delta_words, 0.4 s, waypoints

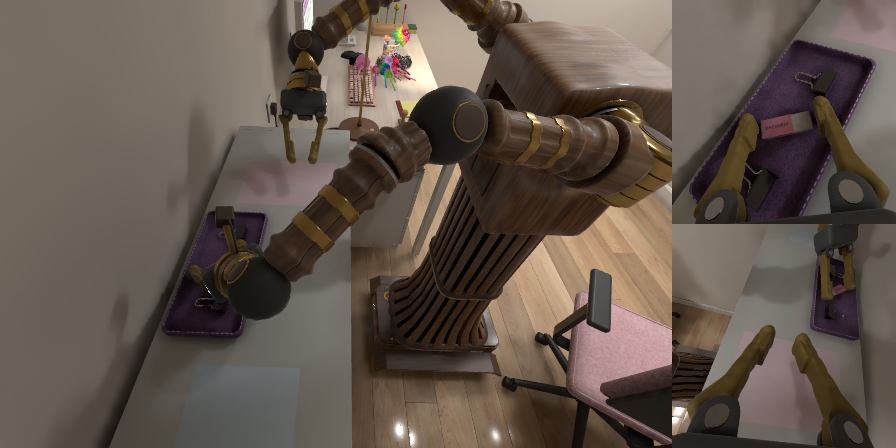R -53 380 502, -1 63 -78, -100 0 1, 24. L -182 457 302, -50 63 59, 76 -1 65, 70. Camera 1530, 3 76 65, 100 -4 0

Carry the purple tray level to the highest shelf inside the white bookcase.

R right 0 L left 2 up 33 near 8 ccw 3
